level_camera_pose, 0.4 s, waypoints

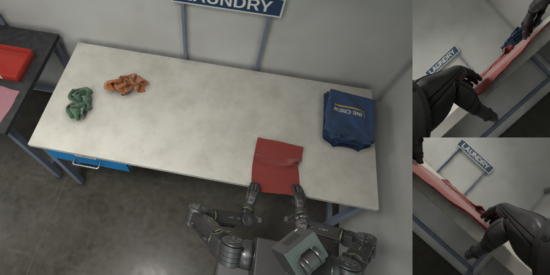R 514 1679 514, 1 75 67, 1 -67 75, 75, tips 12 -4 105, 18 83 105, 3 83 105, -11 83 102, -23 80 89. L 306 1679 520, 23 74 63, -26 67 -69, 75, tips 13 5 105, 18 -83 105, 3 -83 105, -11 -83 102, -23 -83 88. Base. Camera 2467, 2 89 45, 100 -2 0
R629920378501575567501433575075t500500500i500500500m500500500r500500500l500500500 L577920380523574563474567431075t500500500i500500500m500500500r500500500l500500500 B500500500

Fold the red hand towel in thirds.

R629921379501575567501433575075t500501500l499503498 L577921380523574563474567431075t500499500i500501500l500501500
